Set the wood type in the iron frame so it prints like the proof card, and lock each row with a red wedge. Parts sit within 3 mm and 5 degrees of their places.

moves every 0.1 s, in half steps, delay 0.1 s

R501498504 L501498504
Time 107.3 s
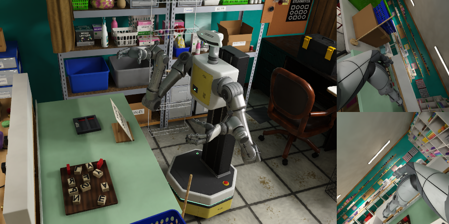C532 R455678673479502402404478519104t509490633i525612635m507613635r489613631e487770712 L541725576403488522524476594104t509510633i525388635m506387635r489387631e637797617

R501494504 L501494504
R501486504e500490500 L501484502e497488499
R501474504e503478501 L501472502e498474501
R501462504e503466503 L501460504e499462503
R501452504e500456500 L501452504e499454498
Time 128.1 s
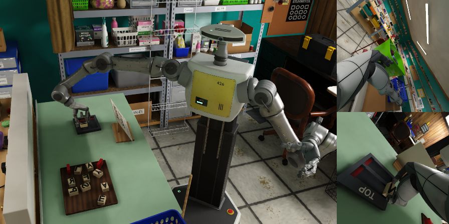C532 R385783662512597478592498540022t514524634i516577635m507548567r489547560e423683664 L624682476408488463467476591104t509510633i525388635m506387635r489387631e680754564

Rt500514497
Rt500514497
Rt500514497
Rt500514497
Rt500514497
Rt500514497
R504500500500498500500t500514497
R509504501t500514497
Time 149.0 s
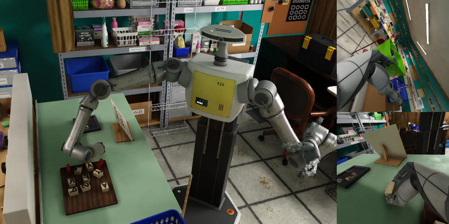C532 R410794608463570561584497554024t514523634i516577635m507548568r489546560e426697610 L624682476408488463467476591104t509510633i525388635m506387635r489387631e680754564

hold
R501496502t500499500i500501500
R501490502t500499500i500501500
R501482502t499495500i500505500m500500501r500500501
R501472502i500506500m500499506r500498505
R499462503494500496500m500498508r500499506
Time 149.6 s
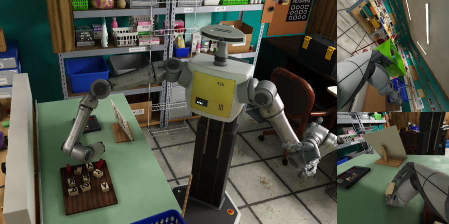C532 R410791608463570561584497554029t513519634i516581635m507548568r489546561e425694611 L624682476408488463467476591104t509510633i525388635m506387635r489387631e680754564

R497454503483498489500t500499500i500502500m500498508r500499506
R494456507470498481500m500500506r500499506
R491468510458498473500m500501504
R490482514451498467500r500499503
R490490514449498466500m500500502
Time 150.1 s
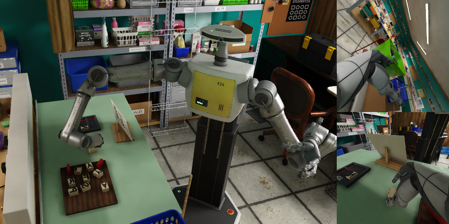C532 R409783608472584545583498556032t513517634i516584635m507547578r489544570e421683623 L624682476408488463467476591104t509510633i525388635m506387635r489387631e680754564

R490494514449500466500r500500501
R492496512449500466500
R492498514451500465500
R494500513453500464500
R495504515453500464500e503512544
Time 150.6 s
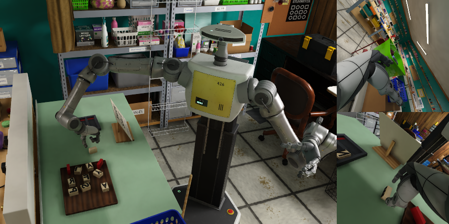C532 R408783610504600499582498558032t513517634i516584635m507547580r489544571e420678647 L624682476408488463467476591104t509510633i525388635m506387635r489387631e680754564

R494506513451498467500e504516535
R494506513454500468500
R496508512456500467500
R498510511459500470500
R498510511465500475500
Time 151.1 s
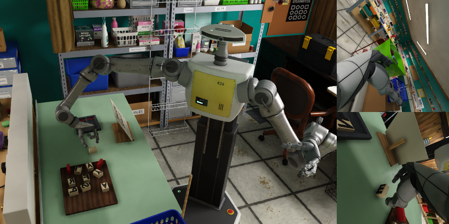C532 R407784611532586461581497559032t513517634i516584635m507547580r489544571e421686654 L624682476408488463467476591104t509510633i525388635m506387635r489387631e680754565

R501510508471498479500
R502510506479498484500
R503508503488500490500
R503504501
R501502502497500499500
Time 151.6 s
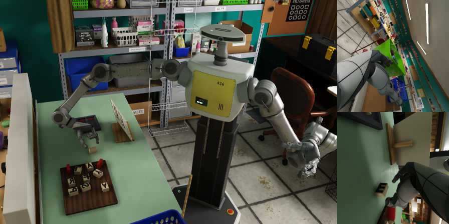C532 R408786612545571445580496560032t513517634i516584635m507547580r489544571e422695653 L624682476408488463467476591104t509510633i525388635m506387635r489387631e680754564

hold
hold
hold
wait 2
R504496500
hold
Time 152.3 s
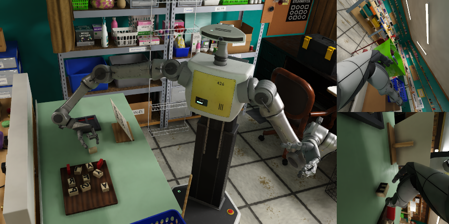C532 R407786612545570445580496560032t513517634i516584635m507547580r489544571e423695653 L624682476408488463467476591104t509510633i525388635m506387635r489387631e680754565

hold
hold
R502504499
R504512499501502502500
R506520498
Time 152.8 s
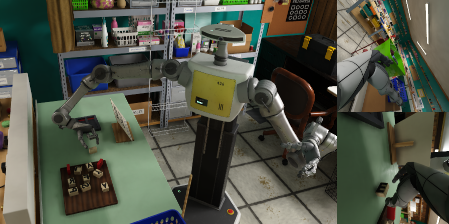C532 R408787612545570445580496560032t513517634i516584635m507547580r489544571e423696653 L624682476408488463467476591104t509510633i525388635m506387635r489387631e680754565

R504524499
R502524499
R503522501
R503516501
R503508501
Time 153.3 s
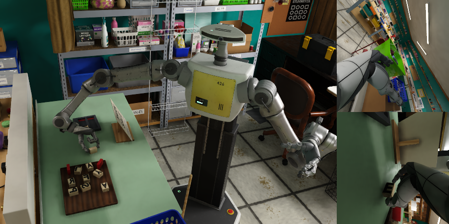C532 R408793611544571445580496559032t513517634i516584635m507547580r489544571e424702651 L624682476408488463467476591104t509510633i525388635m506387635r489387631e680754564

hold
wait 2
Rt500503500i500497500
Rt501504500i500495500
Rt501504500i500495500
Rt501504500i500495500
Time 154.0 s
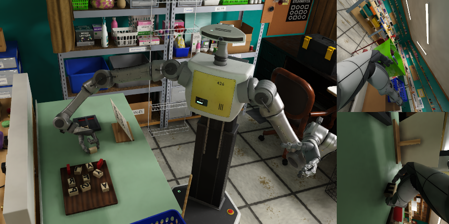C532 R408794611544571445580497559028t513520634i516581635m507547580r489544571e424702651 L624682476408488463467476591104t509510633i525388635m506387635r489387631e680754565

Rt501503500i500495500
Rt501503500i500495500
Rt500501500i500498500
Rt500506499i501494499m500500498r500500499
Rt501512498i502490498m500500496r500500497
Rt501513497i502488497
R503496501t501514497i501487497m500500496r500500497
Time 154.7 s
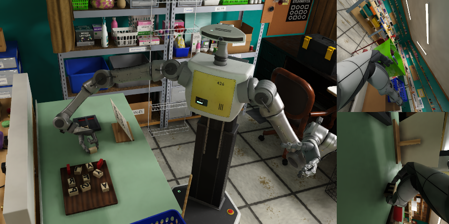C532 R408794611544571445580497559023t514522634i517577635m507547578r489544570e424702651 L624682476408488463467476591104t509510633i525388635m506387635r489387631e680754565

R503490501t501513498m500500497r500500497
R501480502t501513498m500500497r500500497
R503470501t501513498m500500497r500500497
R502458499503500503500t501514497m500500497r500501497
R503444497509500507500t501514497m500500497r500501497
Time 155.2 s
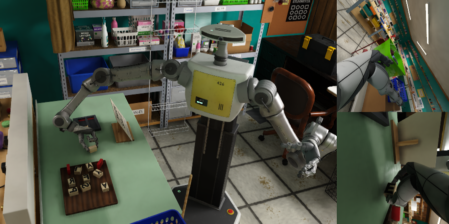C532 R408791611544571445580497559022t514523634i516576635m507547573r489544565e423699652 L624682476408488463467476591104t509510633i525388635m506387635r489387631e680754565

R502444495522500518500t501513497m500500497r500501497
R505458492536500527500t501513497m500501497
R509474490545500534500t501513497r500501498
R508484488546500536500t501513498e495448481
R508490488546500536500t501513498m500501499r500502499e497462469
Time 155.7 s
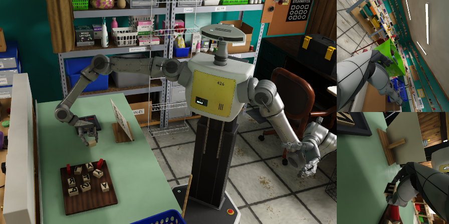C532 R408781610529588463581498559023t514523634i516576635m507548569r489545561e421681655 L624682476408488463467476591104t509510633i525388635m506387635r489387631e680754565

R508494488546502536500t501513498e495476459
R511498489547502536500t501514497
R511500489549500535500t501513497
R511506489549500535500t501513497
R511510489549502535500t501513498
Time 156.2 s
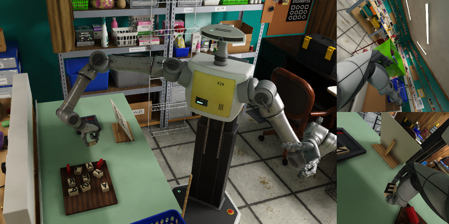C532 R409781609498600503582500558023t514523634i516576635m507549568r489547560e420675645 L624682476408488463467476591104t509510633i525388635m506387635r489387631e680754564

R511516489549502535500t501513498
R512518491551502534500t501513498
R512520493546502532500t501513497
R511522494540500528500t501513497
R507526497531500520500t501513497
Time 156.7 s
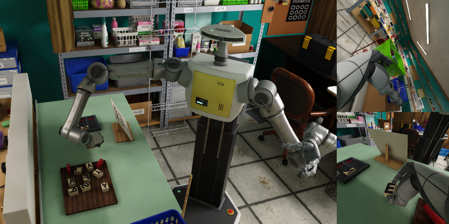C532 R410785608467582547582501557023t514523634i516576635m507549568r489547560e422685619 L624682476408488463467476591104t509510633i525388635m506387635r489387631e680754564

R506526500523500515500t501513498
R505520502512500510500t501513498
R504512500506500504500t501513498
R503504501t501513497
Rt501513497
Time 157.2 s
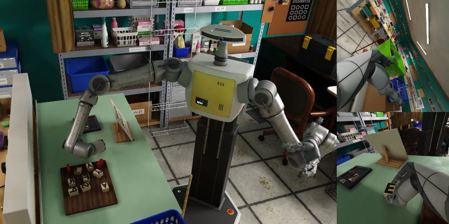C532 R411789608460571558582500557023t514523634i516576635m507549568r489547560e425692612 L624682476408488463467476591104t509510633i525388635m506387635r489387631e680754565

Rt501513497
R501500502t501513498
Rt501513498
R501502502t501513498
R501504504t501513497
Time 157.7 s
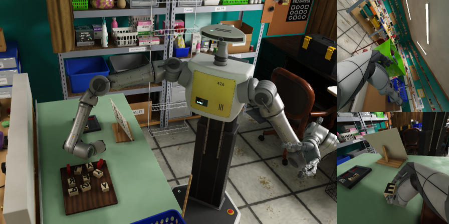C532 R411790608460571558582500557023t514523634i516576635m507549568r489547560e425692612 L624682476408488463467476591104t509510633i525388635m506387635r489387631e680754565

R501508504501500497500t501513497
R501510504503500497500t501513497
R501510502t500513498
R501510502t500513498
R501510502t500513498
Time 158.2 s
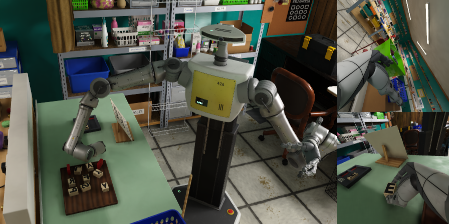C532 R411793608461571559582498557023t514523634i516576635m507549568r489547560e426695611 L624682476408488463467476591104t509510633i525388635m506387635r489387631e680754565

R501510502t500513497
R501508502t500513497
Rt500513497
Rt500513498
Rt500513498
Rt500513498
Rt500514497
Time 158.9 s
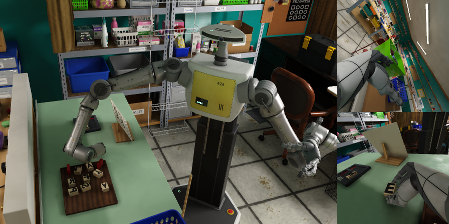C532 R411794608461571559582498557023t514523634i516576635m507549568r489547560e426697611 L624682476408488463467476591104t509510633i525388635m506387635r489387631e680754565

R501498502499500498500t500510498i501490498
R501500502t500503500i500497500
Rt500499500i500501500
hold
Rt500499500i500501500
R501494502t500499500
R501486502t499497500i500503500
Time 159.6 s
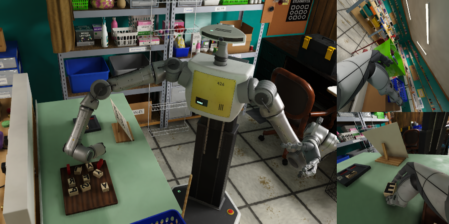C532 R411795608462571559582497557026t514521634i516578635m507549568r489547560e426697611 L624682476408488463467476591104t509510633i525388635m506387635r489387631e680754565

R501474502t499495500i500506500m500499504r500499503e496480495
R501462502t499496500m500498507r500497506
R501450502490498495500t500498500m500498508r500497507
R498444505481498488500m500499508r500498507
R495458508470498481500
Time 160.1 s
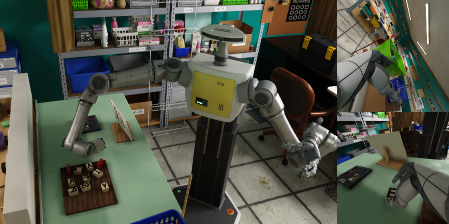C532 R411786608462574555582498558032t513517634i516584635m507547575r489544567e424690613 L624682476408488463467476591104t509510633i525388635m506387635r489387631e680754565

R495482508466498478500r500500503
R495498510471498481500m499501502r500500502
R496504506480500486500
R499506503488500492500m500500501
R503506501494500496500
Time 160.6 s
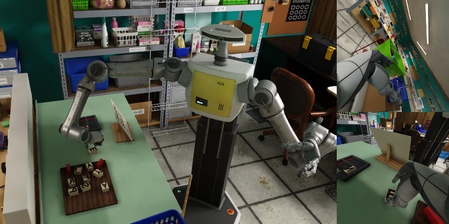C532 R410784609475590535581500559033t513516634i516584635m506547580r489543571e421680628 L624682476408488463467476591104t509510633i525388635m506387635r489387631e680754565

hold
hold
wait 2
R501506502
R501512504500498500500
R501520504
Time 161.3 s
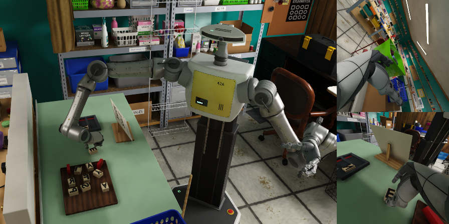C532 R410785609475591534581500559033t513516634i516584635m507547580r489543571e421681628 L624682476408488463467476591104t509510633i525388635m506387635r489387631e680754565

R501524502
R501526502
R501522502
R501514502
R503508501
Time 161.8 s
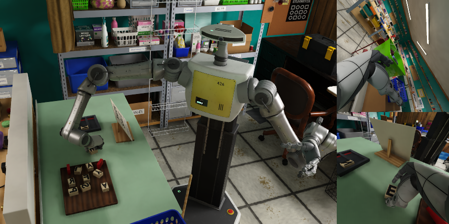C532 R410792609475591534580499560033t513516634i516584635m507547580r489543571e421686626 L624682476408488463467476591104t509510633i525388635m506387635r489387631e680754565

hold
hold
hold
Rt500503500i500496500
Rt501505500i500495500
Ri500495500
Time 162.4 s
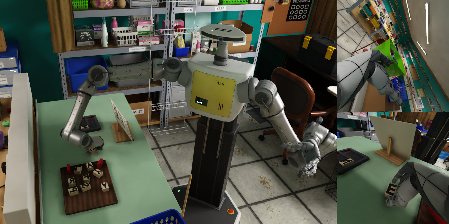C532 R410792609475591534580500560029t513519634i516581636m507547580r489543571e421686626 L624682476408488463467476591104t509510633i525388635m506387635r489387631e680754565

Rt501504500i500495500
Rt501503500i500495500
Rt501503500i500495500
Rt500502499i500497499
Rt500507499i501493499m500500498r500500498
Rt501512498i502488497m500500496r500500497
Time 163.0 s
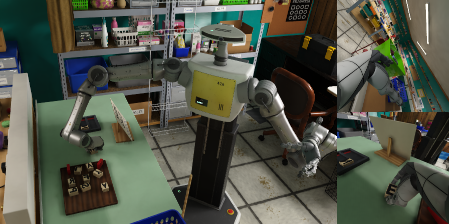C532 R410792609475591534580500560024t514521634i516577635m507547580r489543571e421686626 L624682476408488463467476591104t509510633i525388635m506387635r489387631e680754565

Rt501513498r500500497
R501496502t501514498i501487497m500500496r500500497
R501492502t501514497m500500497r500500497
R501482502t501514497m500500497r500500497
R503470501t501514497m500500497r500500497
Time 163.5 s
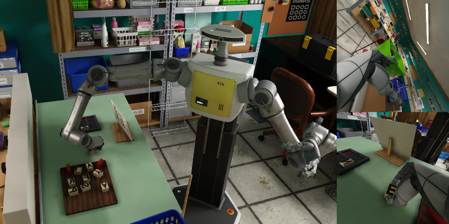C532 R410791609475591534580500560022t514523634i516576635m507547574r489544566e421685627 L624682476408488463467476591104t509510633i525388635m506387635r489387631e680754565

R502454506498500501500t501513497m500500497r500501497
R499438513t501513498m500500497r500501497
R493434539492500501500t501513498m500500497r500501497
R487438575482500504500t501513498m500501497r500501498
R482454611477500507500t501514497
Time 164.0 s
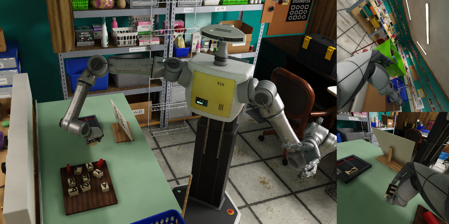C532 R409778614474592530580503560022t514523634i516576635m507547570r489545562e420676634 L624682476408488463467476591104t509510633i525388635m506387635r489387631e680754565

R477472628478502508500t501514497m500501499r500502499
R475488633485508506500t501514497m500501499
R475500633494512502500t501513498
R475508627506514498500t501513498
R475516621515516494500t501513497
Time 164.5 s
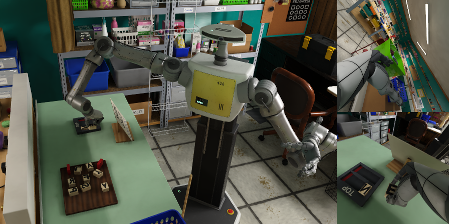C532 R402775650471593521583514554023t514523634i516576635m507549568r489547560e426661667 L624682476408488463467476591104t509510633i525388635m506387635r489387631e680754564

R477522605519518493500t501514497
R482528588518518491500t501514497e489532481
R486528565516516492500t501513498
R491528540511512494500t501513498
R498522522507508497500t501513497
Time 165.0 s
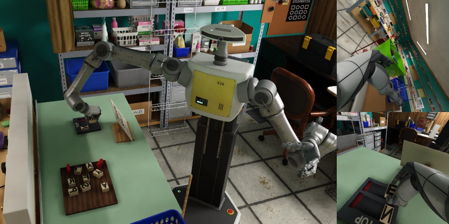C532 R397782670483591537591500542023t514523634i516576635m507549567r489547560e424668664 L624682476408488463467476591104t509510633i525388635m506387635r489387631e680753564

R500512511t501514497
Rt501514497
R503500501t500513498
Rt500513498
Rt500513498
Rt500514497
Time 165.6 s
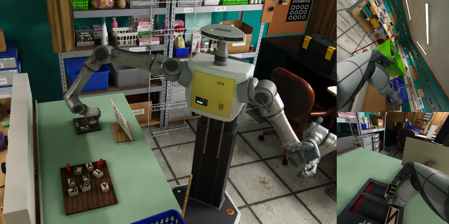C532 R397784672483591539592500540023t514523634i516576635m507549567r489547560e423671663 L624682476408488463467476591104t509510633i525388635m506387635r489387631e680754565

Rt500514497
Rt500514497
R503500501t500513497
R503504501t500513497
R503508501t500513497
R503508501t500513498
R502508499497500499500t500513498
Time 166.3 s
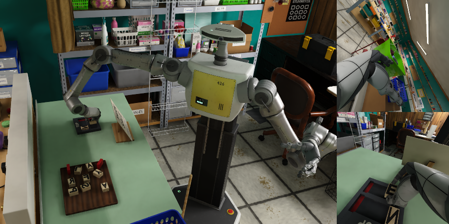C532 R397785672483591539592500540023t514523634i516576635m507549567r489547560e423671662 L624682476408488463467476591104t509510633i525388635m506387635r489387631e680754565

R502508499t500513498
R503510501t500514497
R501510502t500514497
R501508502t500514497
R503508501t500513497
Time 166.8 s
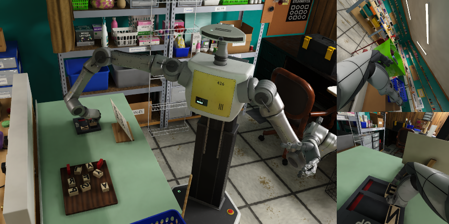C532 R397788672484591538592499540023t514523634i516576635m507549567r489547560e423674661 L624682476408488463467476591104t509510633i525388635m506387635r489387631e680753565

R503510501t500513498
R502510499t500513498
R502506499t500513498
Rt500513497
Rt500513497
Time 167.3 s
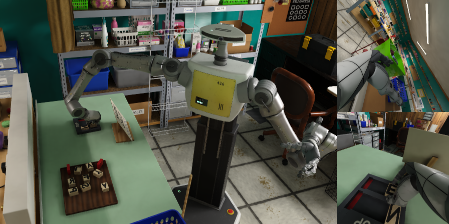C532 R397790672484591538592500540023t514523634i516576635m507549567r489547560e422676660 L624682476408488463467476591104t509510633i525388635m506387635r489387631e680753565

R501500502t500513497
Rt500513498
Rt500506499i501493499
Rt500499500i500499500
R501502502i500501500
Rt500499500
R503498501t500499500i500501500
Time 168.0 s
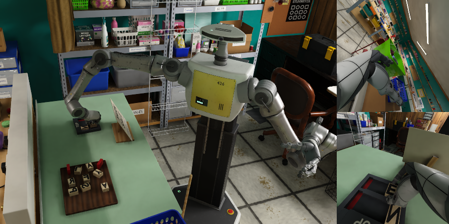C532 R397791672483591538592500540025t514522634i516578636m507549567r489547560e422676660 L624682476408488463467476591104t509510633i525388635m506387635r489387631e680753565

R503492501t500498500
R501484502t499494500i500505500m500500501
R501472502t499494500i500506500m500499506r500498505
R503460490500498500500t499497501r500497507
R505450473499492503500m500500506r500497507
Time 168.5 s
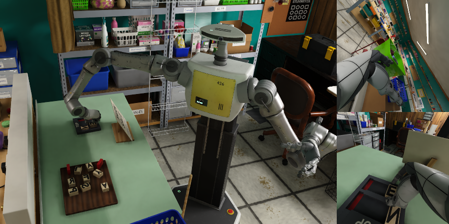C532 R397787672484591538591500540033t513516634i516583636m507548571r489545563e423672662 L624682476408488463467476591104t509510633i525388635m506387635r489387631e680754565

R506450447495482504500t500501500m500500506r500499506
R507456421489472506500m500500506
R506466397488464507500m500499505r500500503
R507476386486462507500
R506486378488460507500e492494462
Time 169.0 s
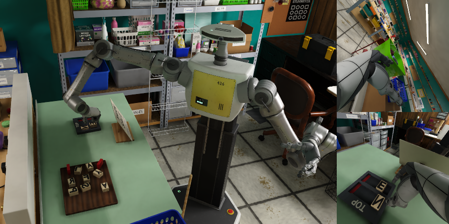C532 R398776652472593526580508559032t513517634i516585636m507547580r489544571e424664662 L624682476408488463467476591104t509510633i525388635m506387635r489387631e680754565

R505490376489462504500e489500448
R505494376491462503500e488508438
R505498376493462503500e488512428
R504500375496462501500
R504502373501462502500
